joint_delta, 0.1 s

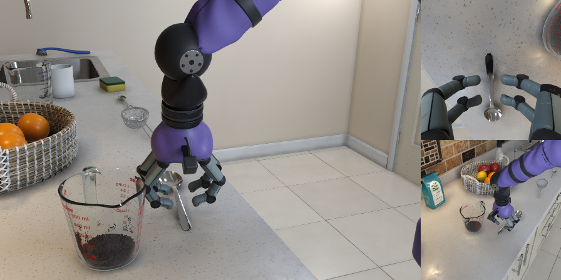R joints 37 33 21 101 -31 49 8, 513 -233 29, -2 -20 -98, 99 -11 0, 29, tips 18 -23 131, 18 23 131, -18 23 131, -18 -23 131. Torso joints 536. Camera 685 404 374, -31 -89 -34, -94 33 0

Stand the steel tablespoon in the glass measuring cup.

R499507497503495490500501t500500500i500500500m500500500r500500500
